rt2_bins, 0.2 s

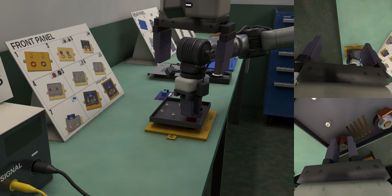R 515 -239 61, 0 0 -100, -66 -75 -1, 23. L 547 114 294, 1 -5 -100, 87 -49 4, 94. Camera 585 619 410, 6 -94 -34, -100 -7 0

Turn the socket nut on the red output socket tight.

0 129 129 128 128 128 215 192 128 128 128 128 128 128 0
